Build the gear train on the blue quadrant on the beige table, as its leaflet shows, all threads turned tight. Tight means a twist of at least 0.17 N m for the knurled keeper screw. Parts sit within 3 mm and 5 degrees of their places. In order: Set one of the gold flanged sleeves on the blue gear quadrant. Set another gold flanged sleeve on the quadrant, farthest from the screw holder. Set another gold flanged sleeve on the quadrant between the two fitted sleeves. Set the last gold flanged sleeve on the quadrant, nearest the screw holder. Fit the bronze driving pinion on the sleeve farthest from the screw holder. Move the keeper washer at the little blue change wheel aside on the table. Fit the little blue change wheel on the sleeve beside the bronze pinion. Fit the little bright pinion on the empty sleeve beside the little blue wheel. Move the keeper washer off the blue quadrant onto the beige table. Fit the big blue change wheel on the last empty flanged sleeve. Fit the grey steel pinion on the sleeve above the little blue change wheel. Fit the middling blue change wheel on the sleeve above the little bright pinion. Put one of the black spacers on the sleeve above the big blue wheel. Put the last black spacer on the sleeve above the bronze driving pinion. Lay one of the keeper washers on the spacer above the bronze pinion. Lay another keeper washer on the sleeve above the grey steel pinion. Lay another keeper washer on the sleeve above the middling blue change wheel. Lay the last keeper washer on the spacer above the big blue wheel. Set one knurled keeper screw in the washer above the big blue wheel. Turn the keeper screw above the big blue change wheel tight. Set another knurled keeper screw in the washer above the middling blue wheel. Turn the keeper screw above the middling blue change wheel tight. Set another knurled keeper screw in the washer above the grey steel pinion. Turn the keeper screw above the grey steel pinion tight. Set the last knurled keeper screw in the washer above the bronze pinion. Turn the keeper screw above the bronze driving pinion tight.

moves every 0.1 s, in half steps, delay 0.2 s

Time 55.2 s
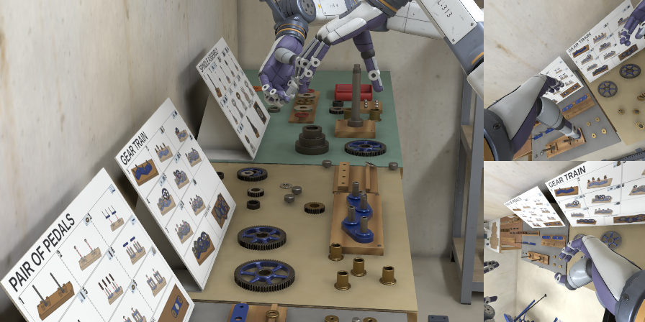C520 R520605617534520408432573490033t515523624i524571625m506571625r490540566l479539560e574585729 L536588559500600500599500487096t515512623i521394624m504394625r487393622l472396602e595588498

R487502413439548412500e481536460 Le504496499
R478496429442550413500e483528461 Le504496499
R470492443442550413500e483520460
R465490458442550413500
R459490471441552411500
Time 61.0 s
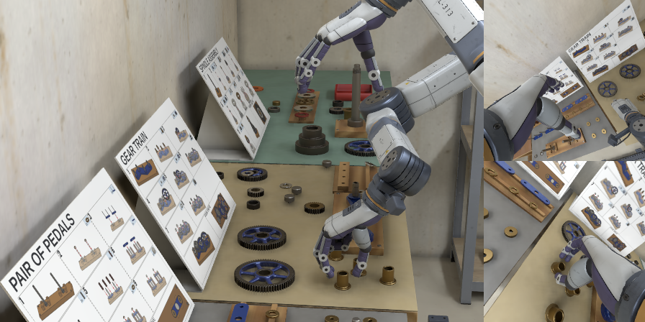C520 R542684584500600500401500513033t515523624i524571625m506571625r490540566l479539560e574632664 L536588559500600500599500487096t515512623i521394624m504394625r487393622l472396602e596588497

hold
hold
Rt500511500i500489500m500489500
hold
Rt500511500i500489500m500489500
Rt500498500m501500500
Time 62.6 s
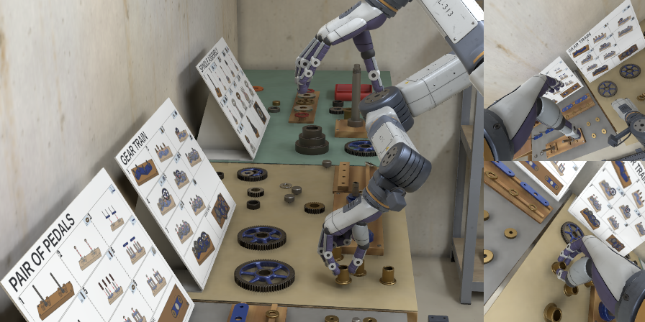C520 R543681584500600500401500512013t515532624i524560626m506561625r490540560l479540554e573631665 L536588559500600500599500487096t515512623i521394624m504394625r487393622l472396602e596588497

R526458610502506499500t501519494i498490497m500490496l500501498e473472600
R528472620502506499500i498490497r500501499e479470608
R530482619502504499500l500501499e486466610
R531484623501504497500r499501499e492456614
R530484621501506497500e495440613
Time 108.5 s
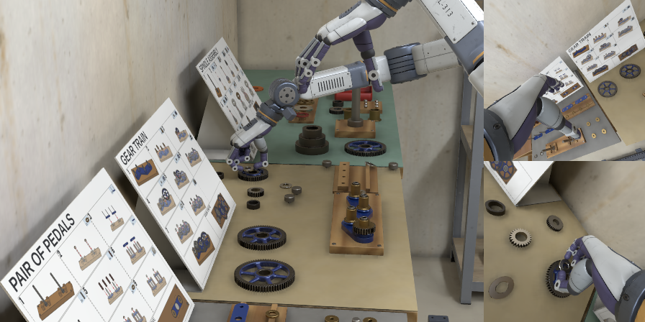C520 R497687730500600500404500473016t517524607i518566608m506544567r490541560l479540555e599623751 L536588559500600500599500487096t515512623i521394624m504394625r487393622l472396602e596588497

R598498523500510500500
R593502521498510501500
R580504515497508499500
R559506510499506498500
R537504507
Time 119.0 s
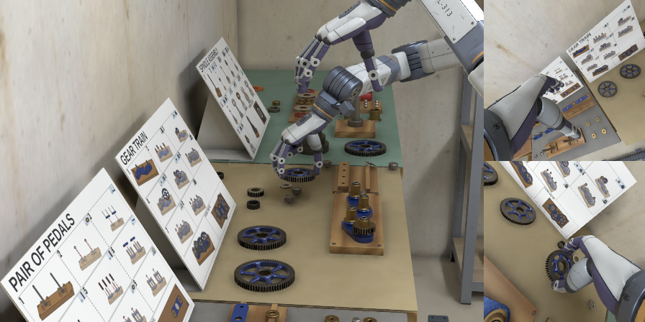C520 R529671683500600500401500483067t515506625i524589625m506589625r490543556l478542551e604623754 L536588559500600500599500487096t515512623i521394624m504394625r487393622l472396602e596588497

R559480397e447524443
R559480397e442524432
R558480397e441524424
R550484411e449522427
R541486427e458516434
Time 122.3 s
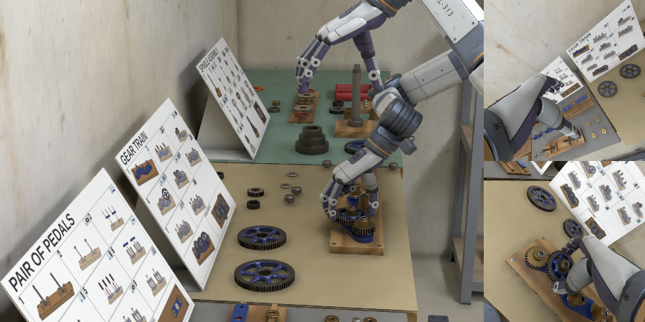C520 R553679640500600500401500483073t515503624i524591626m506592625r490543556l478542551e588639727 L536588559500600500599500487096t515512623i521394624m504394625r487393622l472396602e596588497

Rr500499504l501498504
Rl501499504
R500498500r500500502l501499504
R500490500r500500502
R500478500r500500502
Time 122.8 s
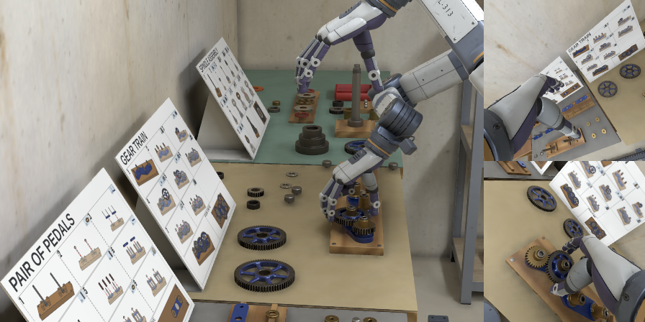C520 R553679640500600500401500483082t515498624i524595626m506595625r490540562l479539557e588639727 L536588559500600500599500487096t515512623i521394624m504394625r487393622l472396602e596588497

R495470508r500500502
R482468522500502500500r500500502
R461474544500504500500r500500502
R442482567500506500500
R430490586500508500500t500501500e525464561
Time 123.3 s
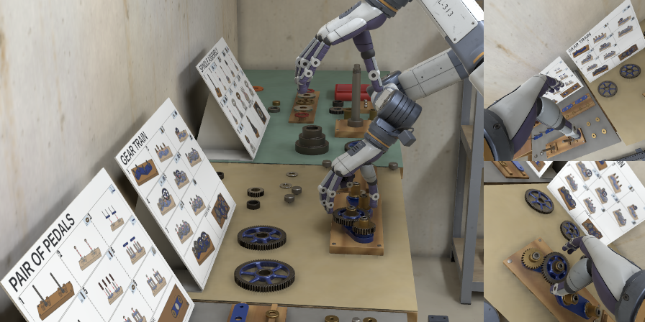C520 R552674642500600500401500484082t515498624i524595626m506595625r490540565l479539559e587637729 L536588559500600500599500487096t515512623i521394624m504394625r487393622l472396602e596588497

R425496590500508500500e526464559
R424498593500508500500e528468552
R425500590500508500500e526474541
R425502590500510500500e522474537
R425502590501510502500
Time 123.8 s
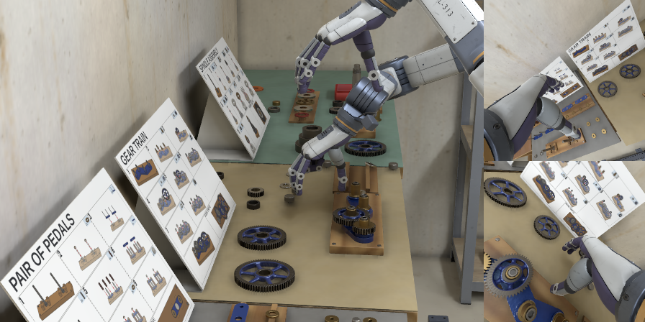C520 R536671661501600500401501489081t515499624i524595626m506595625r490540566l479539559e592629741 L536588559500600500599500487096t515512623i521394624m504394625r487393622l472396602e596588497

R424500588501508502500
R423500591501508502500
R426504588500508500500
R428508587500508500500
R435514578500508500500
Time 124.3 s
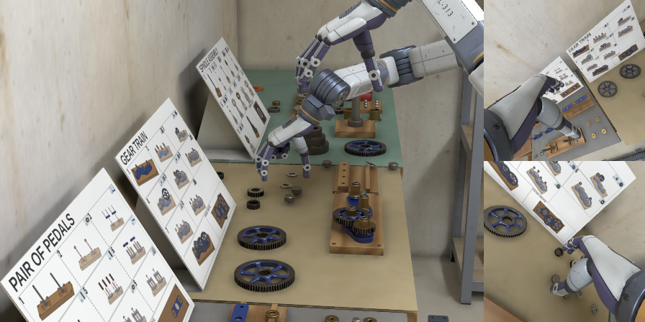C520 R517672684500600501400500497081t515499624i524595626m506595625r490540566l479539559e596624748 L536588559500600500599500487096t515512623i521394624m504394625r487393622l472396602e596588497

R445524565
R463526544501504502500
R479524525
R492516507
R498510501
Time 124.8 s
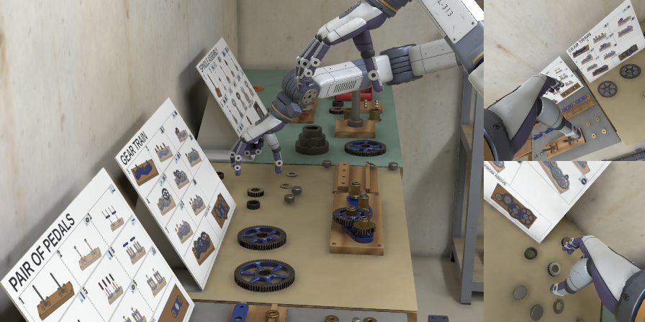C520 R503676702501600500400501502081t515499624i524595626m506595625r490540566l479539559e596624748 L536588559500600500599500487096t515512623i521394624m504394625r487393622l472396602e596588497

hold
hold
hold
R502516499t500512500i500489500m500488500
R500532500
R500544500t500512500i500490500m500488500e500512494
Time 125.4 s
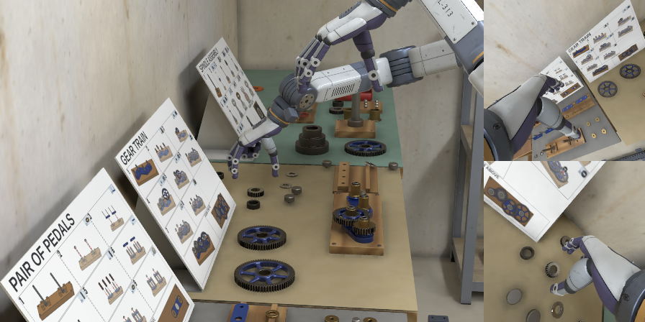C520 R502678703500600501400500503081t515499624i524595626m506595625r490540566l479539559e596625747 L536588559500600500599500487096t515512623i521394624m504394625r487393622l472396602e596588497

R498542501t500504500m500495500e500510494
R500538500t500503500i500496500m500496500
R502526499t500501500i500499500m500499500
R502514499t501509499i499495499m500495499r500500499l500501499
R500504500t500504500i500498500m500498500r499500500l500501500
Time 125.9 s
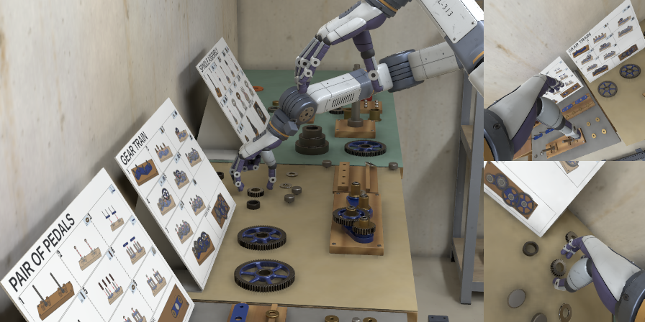C520 R502687703500600501400500502054t515512624i524582626m506581625r490540566l479539559e596627746 L536588559500600500599500487096t515512623i521394624m504394625r487393622l472396602e596588497

Rt501512499i500493499m500494499r500500498l500501499
Rt500497500i500501500m500502500r500500501l500500501
Rr500500501
Rt499503501i500489501m500490501
Rt500511500i500488500m500489500
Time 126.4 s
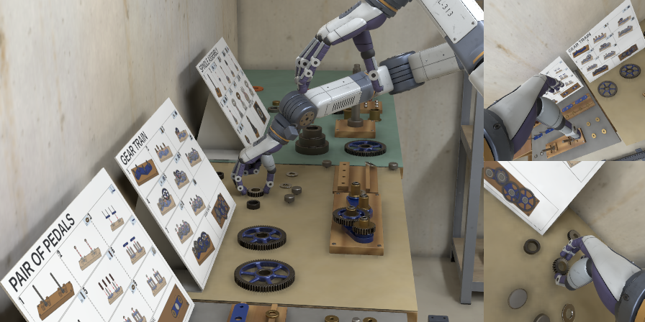C520 R502689703500600501400500503040t516521624i524576625m506576625r490540565l479540559e596628746 L536588559500600500599500487096t515512623i521394624m504394625r487393622l472396602e596588497

Rt500508500i500492500m500492500
Rt500506499i500499499m500499499r500500499l500500499
Rt501513497i499495498m500496498r500500497l501500498
Rt502521494i499490497m500492496l501500497
R500492500m500491496r500500497
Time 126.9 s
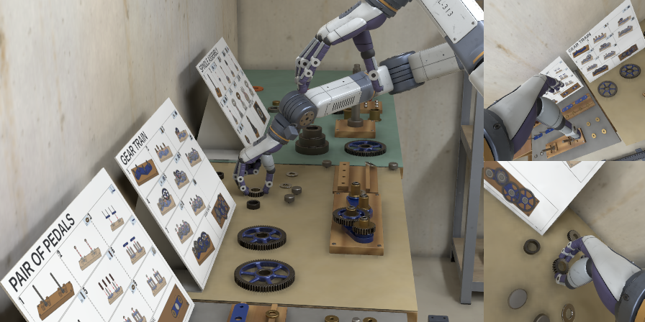C520 R502689703500600501400500503031t515523625i524569626m506570625r490540566l478539559e596628746 L536588559500600500599500487096t515512623i521394624m504394625r487393622l472396602e596588497

R500480500t501520494i499488497m500490497r500500497l501500498
R505466496r500500497l501500498
R512458491r500500497l500500498
R532458477r500500497l500500498
R555460460
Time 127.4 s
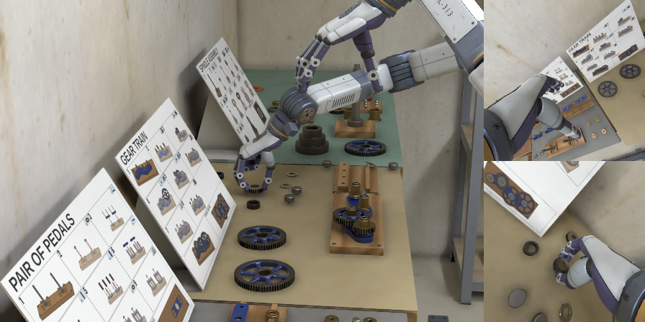C520 R502685702500600501400500503029t515525624i524569625m506570625r490540561l479539556e596627746 L536588559500600500599500487096t515512623i521394624m504394625r487393622l472396602e596588497

R577466443t502520494r500501498l500501498
R587470435e516496515
R589474435e512498510
R589474435i498489497r500501499l500501499e507500506
R589476435e502506499
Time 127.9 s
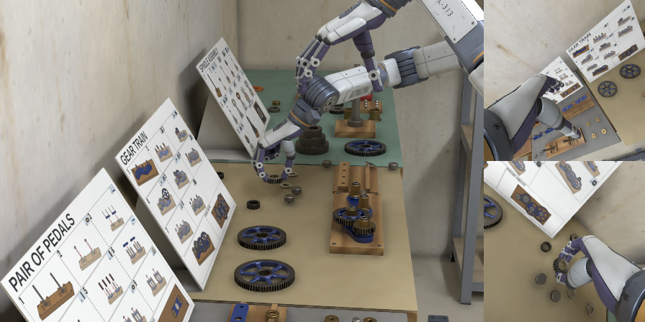C520 R516676692500600501400500503029t515525624i525569625m506569625r490541558l479540552e600626750 L536588559500600500599500487096t515512623i521394624m504394625r487393622l472396602e596588497

R590476432e495508493
R588476433t503520494r499501499l500501499
R589478435499500498500
R587478435
R585478436
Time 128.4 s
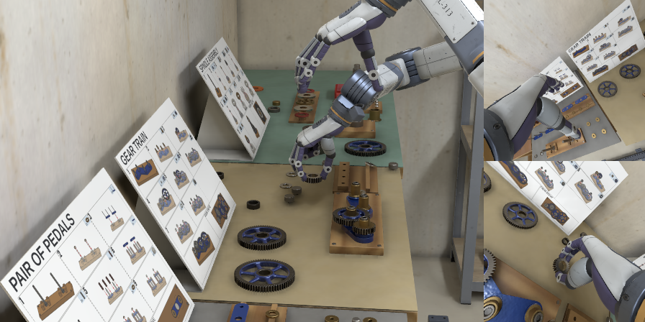C520 R537670676500600501400500503029t515525624i524569625m506569625r490542557l478542551e600627750 L536588559500600500599500487096t515512623i521394624m504394625r487393622l472396602e596588497

R578478441
R566482449e469516463
R548488463e473510467
R530492478
R517496489
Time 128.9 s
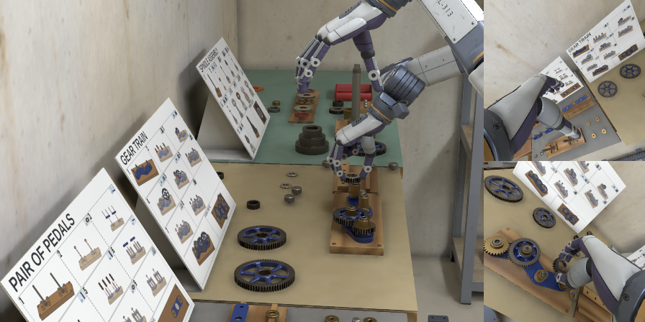C520 R557665661500600500400500503029t516525624i524569625m506569625r490542556l478542551e595632742 L536588559500600500599500487096t515512623i521394624m504394625r487393622l472396602e596588497

R509498495
hold
hold
hold
R500512500
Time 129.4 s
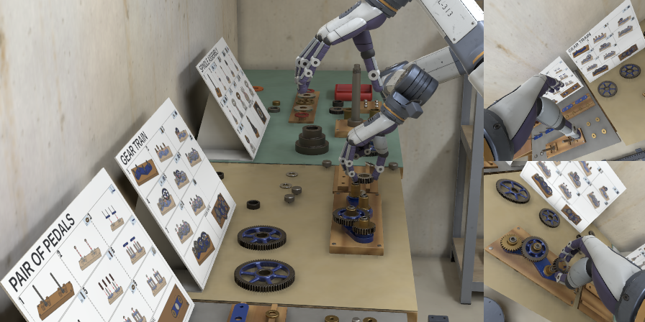C520 R562664658500600500400500503029t516525624i524569625m506569625r490542556l478542551e592633738 L536588559500600500599500487096t515512623i521394624m504394625r487393622l472396602e596588497

R500524500
R501538502
R501540502
R501540502
R500536500
R500532500
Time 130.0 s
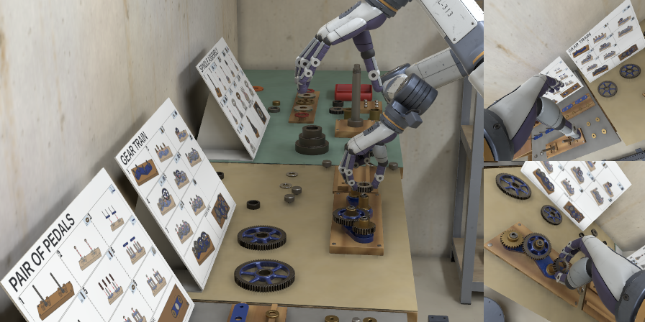C520 R562670658501600500400501503029t516525624i524569625m506569625r490542556l478542551e595636739 L536588559500600500599500487096t515512623i521394624m504394625r487393622l472396602e596588497

R500530500
R500524500e505504502
R500518500e503500501
hold
hold
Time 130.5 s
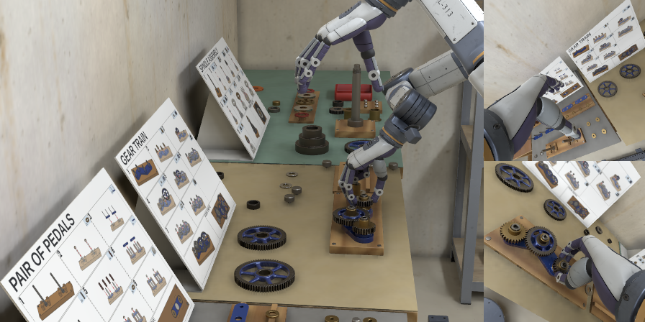C520 R562678658501600500400501503029t516525624i524569625m506569625r490542556l478542551e597639740 L536588559500600500599500487096t515512623i521394624m504394625r487393622l472396602e596588497

R500500500
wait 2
Rt500510498i499494499m500495499
Rt499500500i500499500m500499500
R500498500t500498500i500502500m500502500
Rt500497500i500504500m500504500
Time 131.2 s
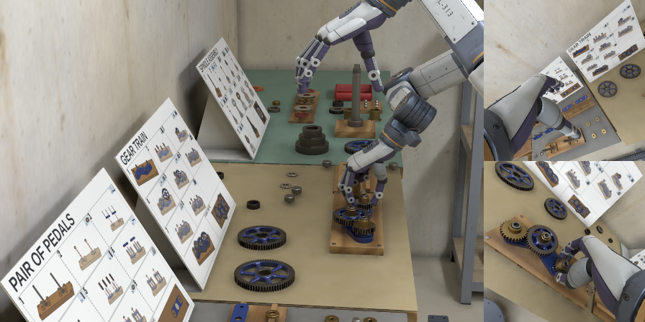C520 R562679658500600500400500503029t515525624i524569625m506569625r490542556l478542551e598639740 L536588559500600500599500487096t515512623i521394624m504394625r487393622l472396602e596588497

Rt500492500i500509500m500509500r500499502l500499501
Rm500507500r501497503l501498505
Rt500495500i500504500r500499506l500499503
Rr500500504l501499505
Rr500499503l501499504
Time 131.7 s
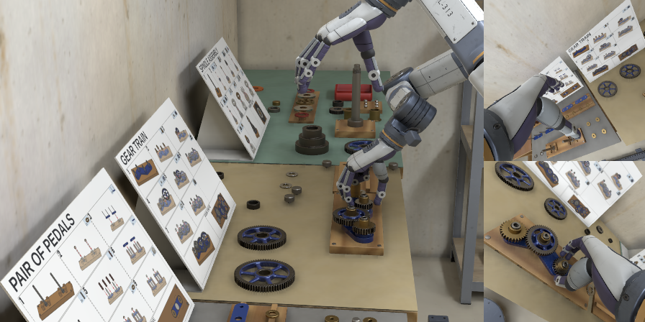C520 R562679658500600500400500503045t515517624i524578625m506578625r490541558l478541553e598639740 L536588559500600500599500487096t515512623i521394624m504394625r487393622l472396602e596588497

Rr500500502
Rr500500502l500499502
Ri499500500r500500502
R500494500r500500502l500500501
R500484500
R500466500
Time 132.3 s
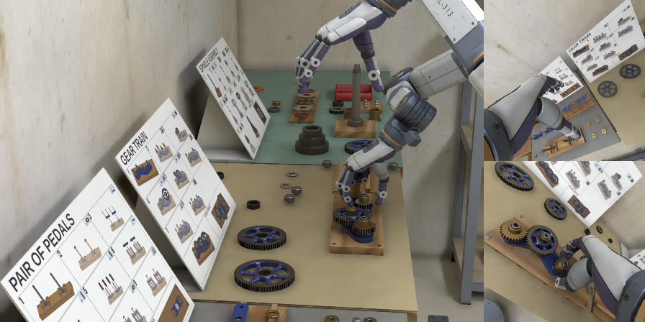C520 R562679658500600500400500503048t515515624i524578625m506579625r490540564l478539559e598639740 L536588559500600500599500487096t515512623i521394624m504394625r487393622l472396602e596588497

R500448500
R502442499
R500444500
R500456500
R500470500e485484495
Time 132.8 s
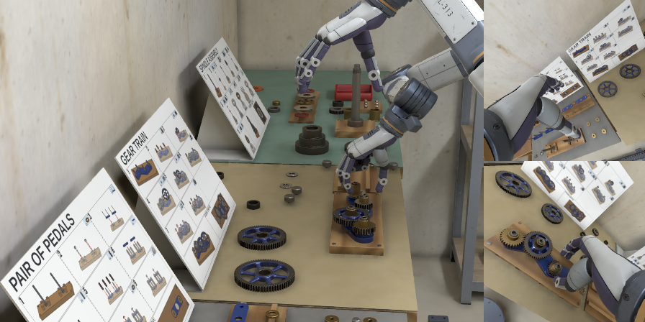C520 R562670658500600500400500503048t515515624i523578625m506579625r490540565l478539559e595636739 L536588559500600500599500487096t515512623i521394624m504394625r487393622l472396602e596588497

R500484500e490488495
Re496494500
R500498500
hold
hold
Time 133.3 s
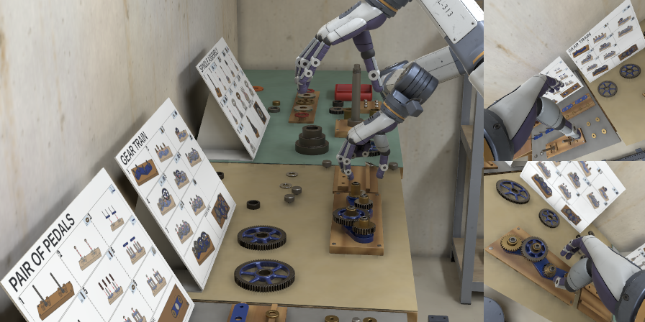C520 R562663658500600500400500503048t515515624i523578625m506579625r490540565l478539559e592633738 L536588559500600500599500487096t515512623i521394624m504394625r487393622l472396602e596588497

Rt500499500i500501500m500499500
Rt500494501i499508501m499490497
Rt500484501i496518501m499474480
Rt500477499i494520499m500469462
Rt500480498i494517497m501479458
Rm501492472
Ri498505499m500499489
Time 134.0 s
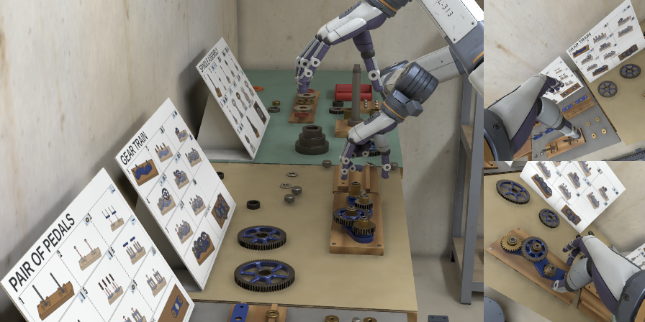C520 R562663658500600500400500503059t515500625i520596626m505551603r490540565l478539559e592633738 L536588559500600500599500487096t515512623i521394624m504394625r487393622l472396602e596588497

Rm500500496
hold
R501504508t500515501i499489501
R500508523t500516500i499488501
R502516551t500513497i500488499
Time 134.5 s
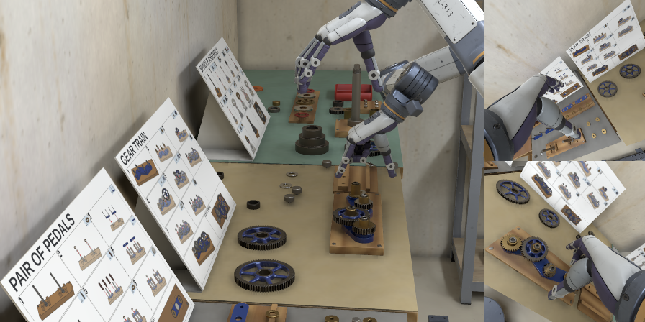C520 R562663658500600500400500503071t515488623i516604624m506544575r490540565l478539559e592633738 L536588559500600500599500487096t515512623i521394624m504394625r487393622l472396602e596588497

R503524582t500509492i500488489
R504534603t501512484i501487482e605462597
R503540612t501511486i501490485e616450593
R504546601t499502498i500500501e609452574
R504548584t499506498i500496501m500500498r500501499l500500498
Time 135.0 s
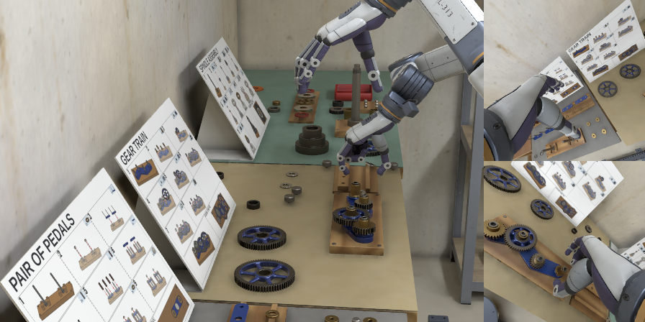C520 R562667672500600500400500503036t516511616i515581614m506544574r490540565l478539559e606629752 L536588559500600500599500487096t515512623i521394624m504394625r487393622l472396602e596588497

R501544555t499500500i500500499m500499500r500500501l501500500
R500532530t500505497i501494495m500500499r500500499l501500499
R500522511t501507498i502492496m500500497r500500497l500500498
R501512502t501510497i501490496m500500497l500500497
R500504500t501497499i500502500m500500502r500500502l500500502
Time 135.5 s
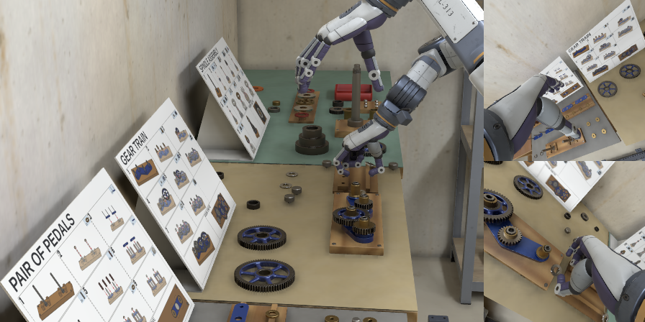C520 R563678690500600500400500503026t515518609i516576609m506543574r490540565l479539559e625621764 L536588559500600500599500487096t515512623i521394624m504394625r487393622l472396602e596588497

Rt500494499i499507501r500500502l500500502
Rr500500502
Rr500500501l500500501
hold
R500502500
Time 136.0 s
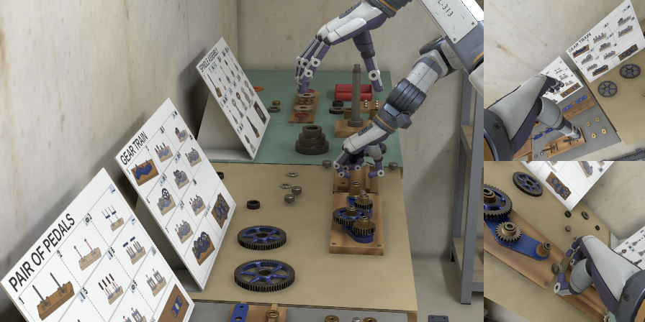C520 R563679690500600500400500503025t516519606i516575607m506544574r490540565l478539559e626622764 L536588559500600500599500487096t515512623i521394624m504394625r487393622l472396602e596588497

R500510500
R500522500
R498534501
R498542501
R498536501
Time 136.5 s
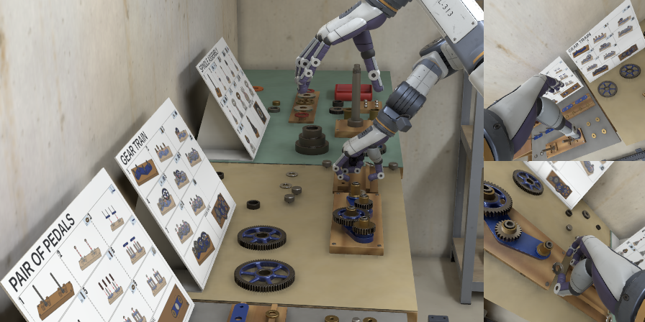C520 R563682690500600500400500503026t516519606i516575607m506544574r490540566l478539560e626622764 L536588559500600500599500487096t515512623i521394624m504394625r487393622l472396602e596588497

R500528500
R499518498
R502514499
hold
R502504499
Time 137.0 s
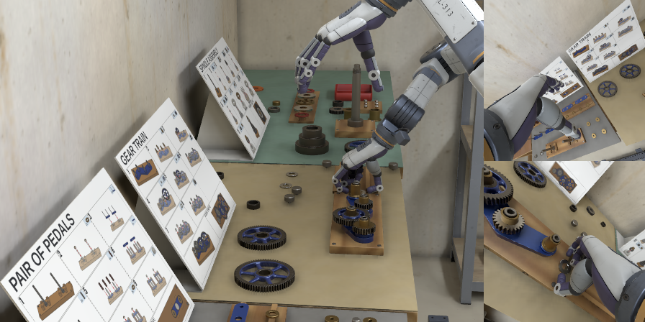C520 R563689690500600500400500503026t516519606i516575607m506544574r490540566l478539560e626626763 L536588559500600500599500487096t515512623i521394624m504394625r487393622l472396602e596588497

Rt501500500i500500501
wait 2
Rt500504500i500496501
hold
Ri500496501
Rt500502500i500496501
Ri500496501
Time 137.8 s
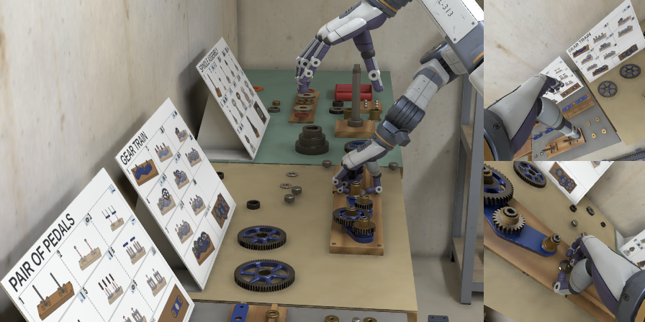C520 R563689690500600500400500503022t516521606i517573607m506544574r490540566l478539560e626626762 L536588559500600500599500487096t515512623i521394624m504394625r487393622l472396602e596588497

Rt500497500i501496500
Rt500496500i501496500
Ri501496501
Ri500496501
Ri500496501
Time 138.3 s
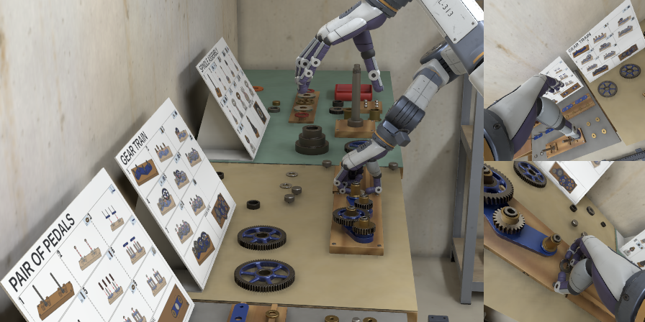C520 R563689690500600500400500503019t516521606i518567607m506544574r490540566l478539560e626626762 L536588559500600500599500487096t515512623i521394624m504394625r487393622l472396602e596588497

Ri500496501
Ri500496501
Ri500496500
Rt500502500i500499500
Rt500504500i500498499m500500497r500500498l501500498
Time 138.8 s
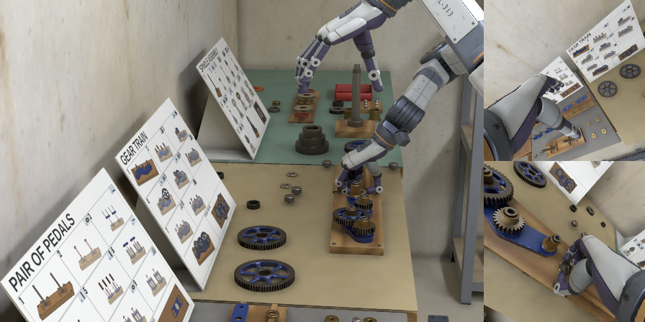C520 R563689690500600500400500503018t516519606i518562608m506544574r490540566l478539560e626626762 L536588559500600500599500487096t515512623i521394624m504394625r487393622l472396602e596588497

Rr500500497
R501500502m500500497r500500497l501500497
R499496503t500501499m500500497r500500497
R498490501m500500497r500500497l500500498
R500482500m500500497r500501498l500501498
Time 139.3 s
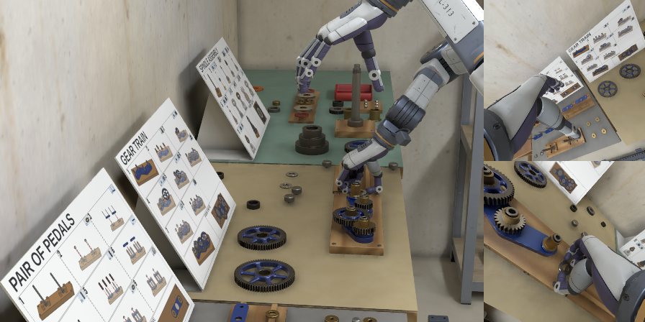C520 R563689690500600500400500503017t517521607i518563608m506544571r490540563l479539557e626626762 L537588559500600500599500487096t515512623i521394624m504394625r487393622l472396602e596588497

R500472500
R500458500
R493438494500498500500e485474506
R484416485500496500500
R469418469500490500500
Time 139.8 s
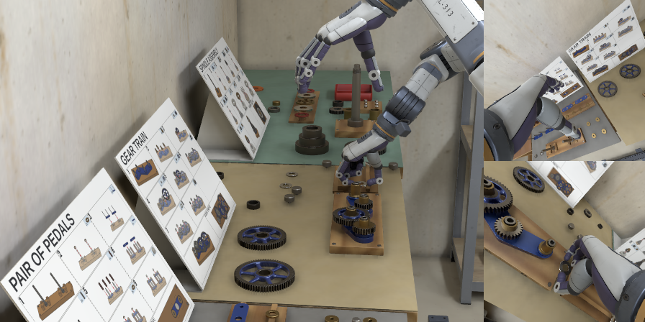C520 R563682690500600500400500503017t517521607i518563608m506544567r490541560l479540555e626624763 L536588559500600500599500487096t515512623i521394624m504394625r487393622l472396602e596588497

R453444449500484500500
R439482433500480500500
R429514424500476500500
R426536423500476500500e423532443
R426546423500476500500e429530441
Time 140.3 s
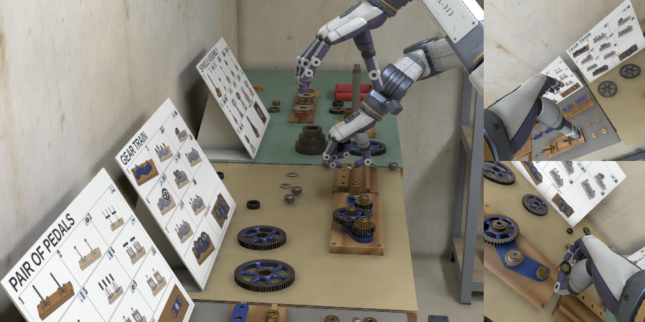C520 R553670679500600500400500491017t517521607i518563608m506544567r490541560l479540555e614622759 L537588559500600500599500487096t515512623i521394624m504394625r487393622l472396602e596588497

R429546424500476500500e434528439
R432544427498476501500e443526440
R440540437499480503500e452520447
R451534448499484503500t499501499i501496498
R465524464501488502500r500501499
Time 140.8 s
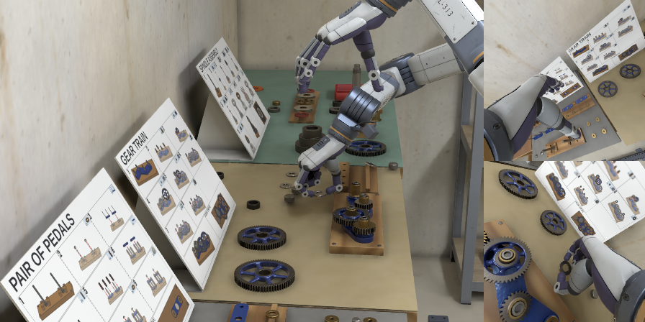C520 R535680661501600500404501471017t517521607i518563608m506544567r490541560l479540555e596630745 L536588559500600500599500487096t515512623i521394624m504394625r487393622l472396602e596588497

R479514478m500500499l500500499
R489508487500496500500
Ri500497499
R497502499m500500501l500500501
Rr500500501
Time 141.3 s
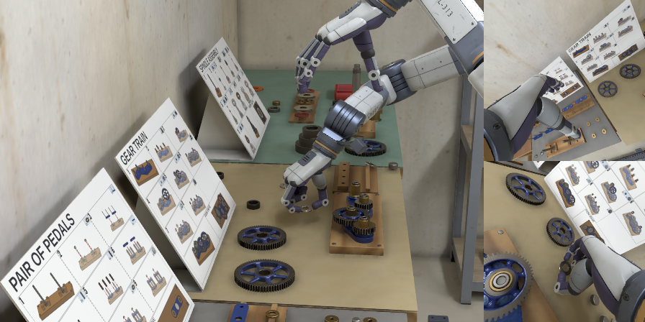C520 R528684654500600501407501464018t516520607i518563608m506544567r490542560l479540554e590632737 L536588559500600500599500487096t515512623i521394624m504394625r487393622l472396602e596588498

hold
R500500500
hold
R499502498
R499512496
R496524495
R497536497
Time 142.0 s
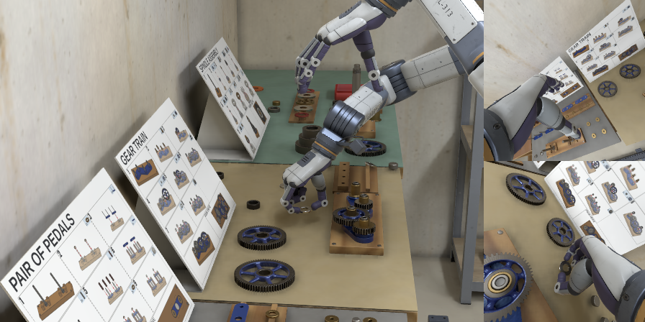C520 R528685654500600501407501464018t516520607i518563608m506544568r490542560l478540555e590632737 L536588559500600500599500487096t515512623i521394624m504394625r487393622l472396602e596588497

R499542498
R502534499
R499522498
hold
R500504500
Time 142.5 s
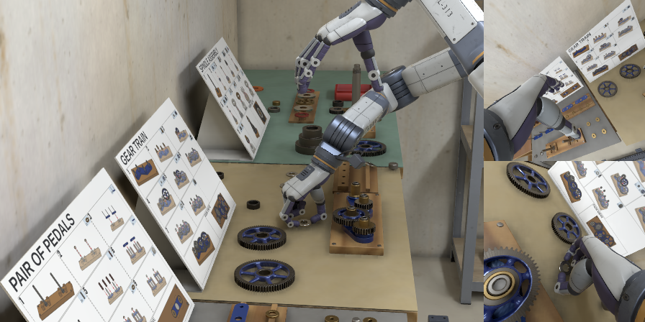C520 R528693653500600501407501464018t516520607i518563608m506544568r490542560l478540555e591636735 L536588559500600500599500487096t515512623i521394624m504394625r487393622l472396602e596588497

hold
hold
Rt500501500i500498499
R500500500t500501500i500499500
Rt500498500i500502500
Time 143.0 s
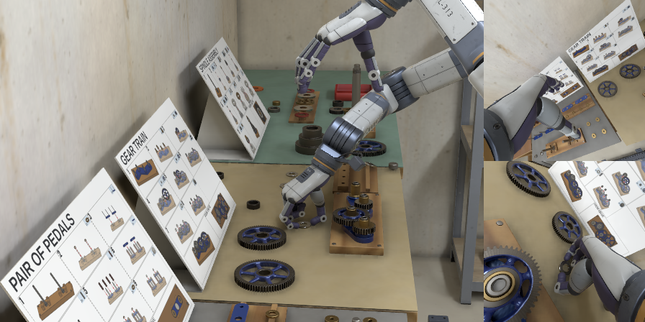C520 R528694653500600501407500464018t516520607i518563608m506544568r490542560l478540555e591637735 L536588559500600500599500487096t515512623i521394624m504394625r487393622l472396602e596588497

Rt498496500i500505500
Rt499493503i499513500m500500502r500500501l500500501
Rt500498500i498512500m500500504r500499503l500500502
R500500500t501501499i498509499m500500505r500498503
Ri499502499r500499503l500500502
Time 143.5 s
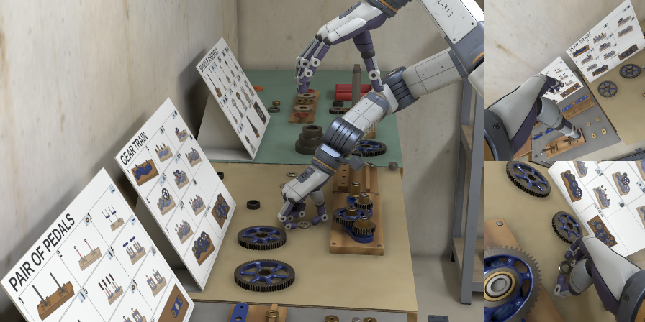C520 R527693653500600501407500464026t515516608i517572608m506544569r490542561l478540555e591637735 L536588559500600500599500487096t515512623i521394624m504394625r487393622l472396602e596588497

Rt501502499m500500502
R500498500m500500501r500500502l500500501
R500490500i500499500m500500501l501499502
R500476500
R500454500
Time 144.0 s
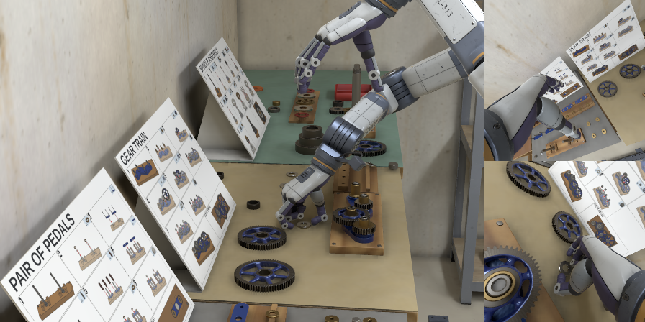C520 R528693653500600501407501464026t516519606i516576607m506544573r491540565l478540558e591637735 L536588559500600500599500487096t515512623i521394624m504394625r487393622l472396602e596588497

R500434500e489468511
R500418500e485460512
R500414500e485460512
R500416500500500500500e484462508
R500422500e485462506
